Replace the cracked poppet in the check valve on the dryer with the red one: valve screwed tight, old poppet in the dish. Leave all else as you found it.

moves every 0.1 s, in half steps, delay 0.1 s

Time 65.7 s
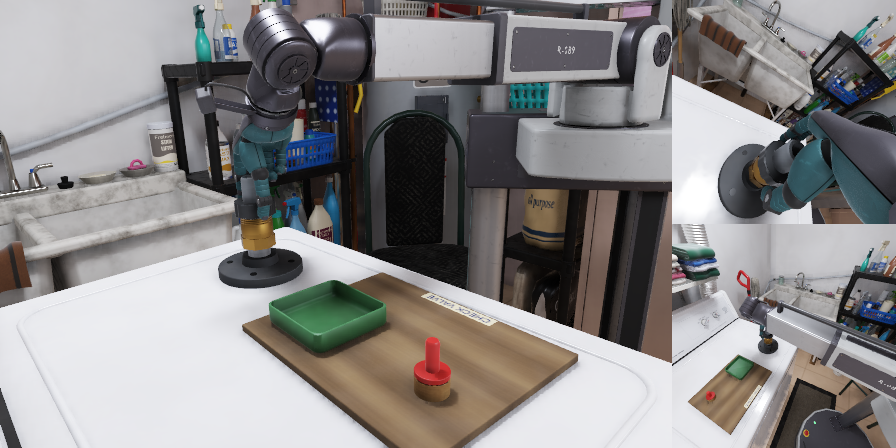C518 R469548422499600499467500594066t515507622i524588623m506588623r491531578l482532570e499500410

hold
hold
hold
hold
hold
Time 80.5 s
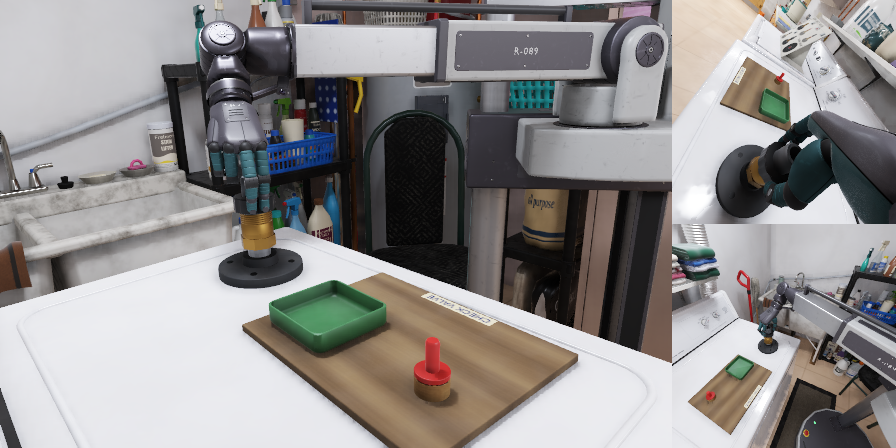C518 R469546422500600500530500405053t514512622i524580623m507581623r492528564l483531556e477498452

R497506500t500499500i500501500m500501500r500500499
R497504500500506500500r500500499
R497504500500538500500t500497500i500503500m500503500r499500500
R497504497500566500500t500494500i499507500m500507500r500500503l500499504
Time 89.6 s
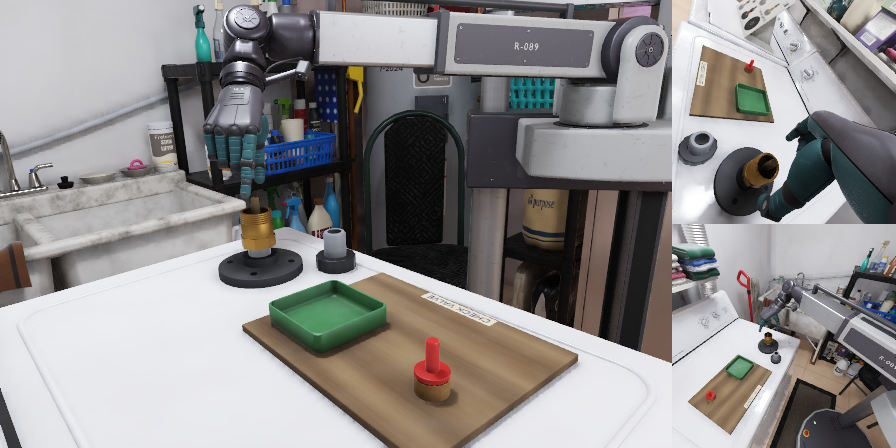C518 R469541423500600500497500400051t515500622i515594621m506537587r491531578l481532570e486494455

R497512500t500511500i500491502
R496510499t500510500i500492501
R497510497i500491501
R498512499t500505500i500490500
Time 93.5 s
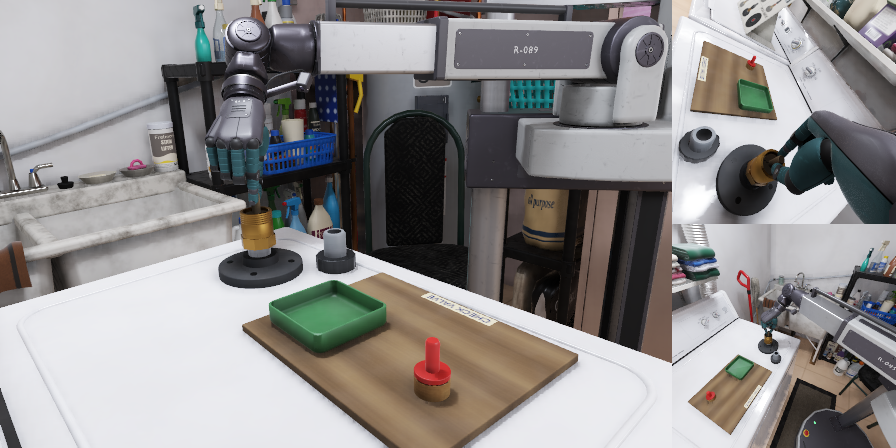C518 R469544423500600500496500400000t515537622i516561622m506534579r492530571l483531564e486497455

R509452476
R522462456
R534488435
R542514423
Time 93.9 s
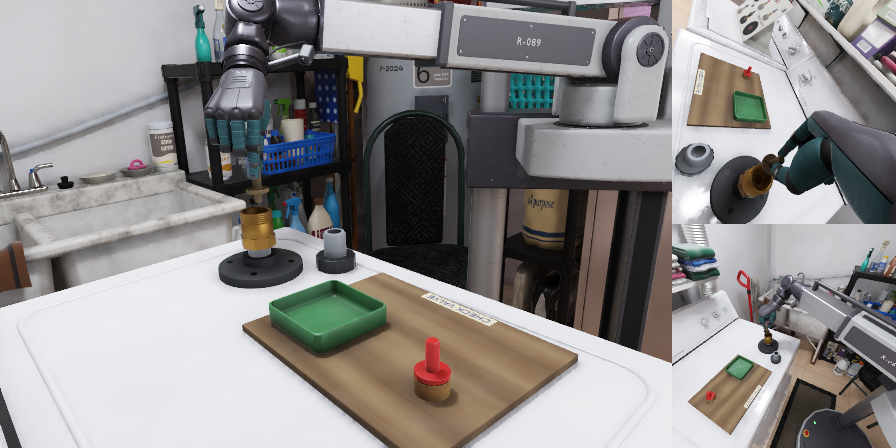C518 R471534418500600500496500400000t515537622i516561622m506534579r492530571l483531564e488488452

R544528417
R547530416
R545528418
R545528418
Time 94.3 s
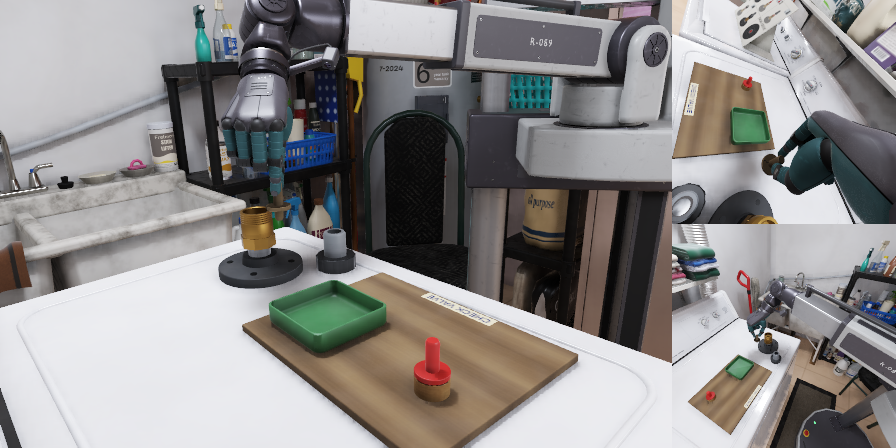C518 R481538402500600501496501400000t515537622i516561622m506534579r492530571l483531564e497491438

R544530417
R544534420
R533540436
R522546458
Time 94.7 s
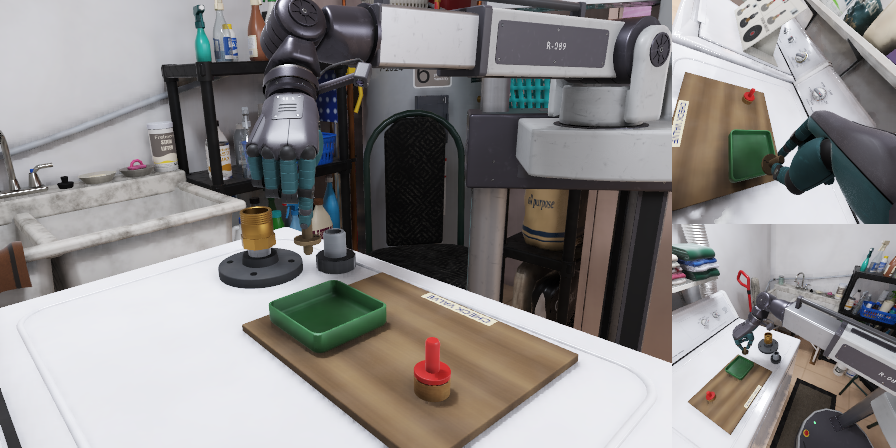C518 R491544385500600501497501400000t515537622i516561622m506534579r492530571l483531564e505496424

R510546479
R501538493
R497524497
hold
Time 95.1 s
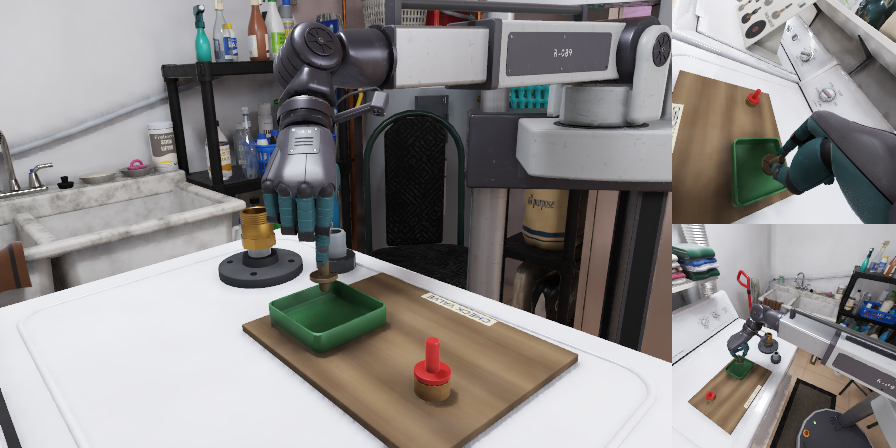C518 R494552380500600500496500400000t515537622i516561622m506534579r492530571l483531564e508503419

hold
hold
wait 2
R498508499
R498512499
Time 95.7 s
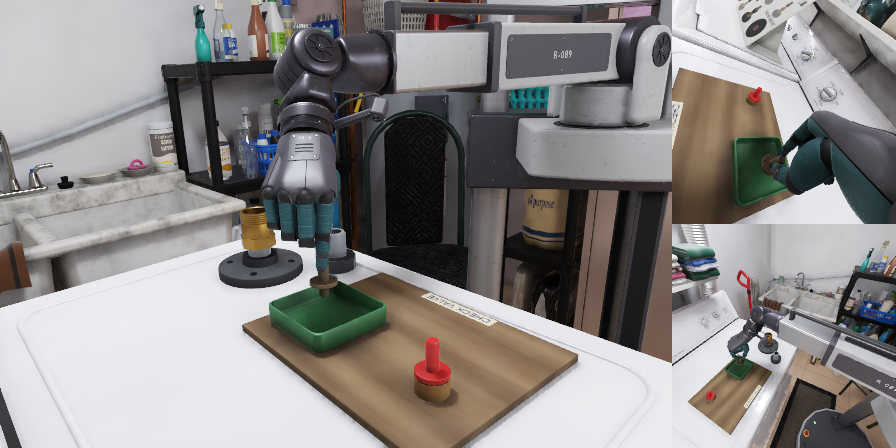C518 R494553380500600500497500400000t515537622i516561622m506534579r492530571l483531564e508504419

R497514497
R496514499
R496514499
R498514499
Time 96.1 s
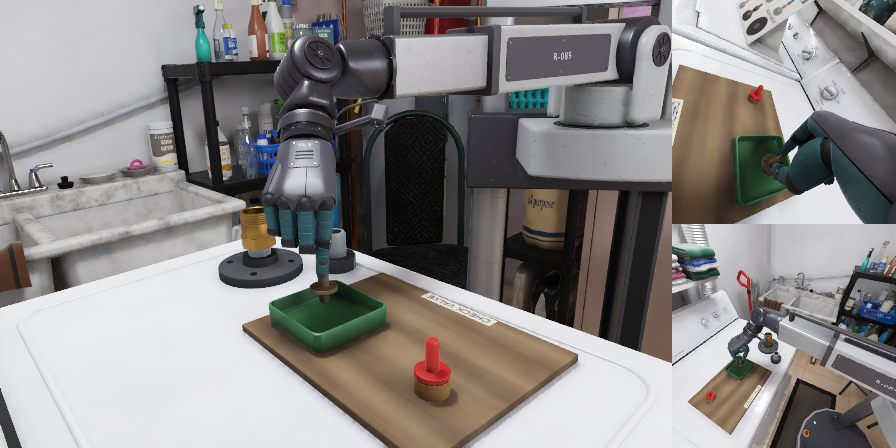C518 R494555380500600500497500400000t515537622i516561622m506534579r492530571l483531564e508505419

R498514499
R498514499
R497514497
R497514497
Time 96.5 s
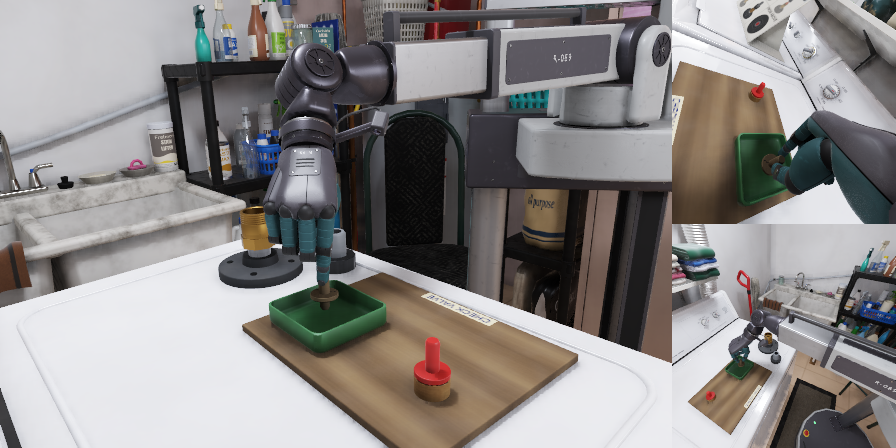C518 R494557380500600500497500400000t515537622i516561622m506534579r492530571l483531564e508507419

R497514497
R498514499
R498514499
R498514499
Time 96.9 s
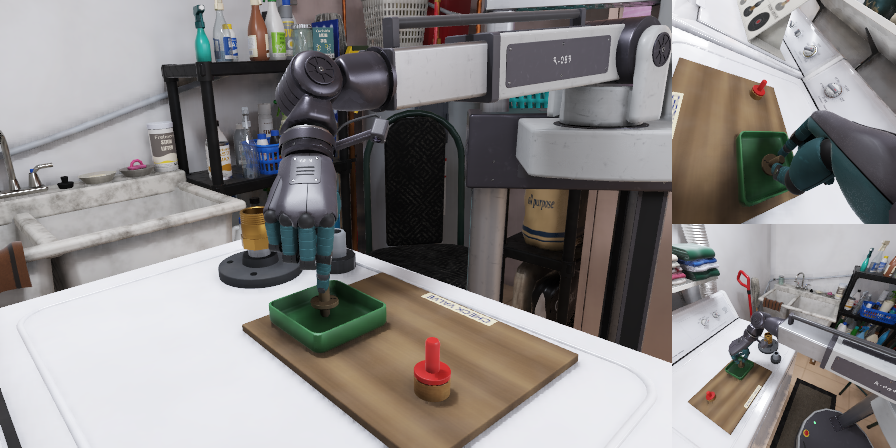C518 R494559380500600500497500400000t515537622i516561622m506534579r492530571l483531564e508509419

R498504499
hold
hold
hold
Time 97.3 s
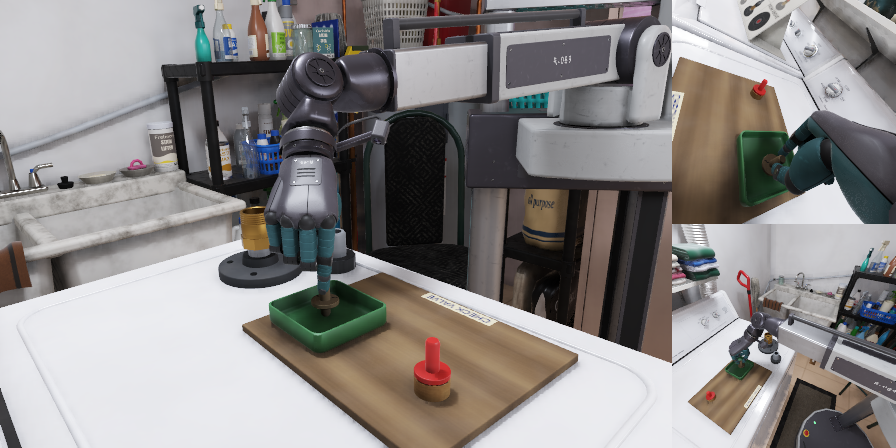C518 R494560380500600500497500400000t515537622i516561622m506534579r492530571l483531564e508509419

R496504499
hold
Rt501504499m500500499
Rt501502500i500499500
Rt500499500i500501500m500500501r500501500
Rm500500501r500500501
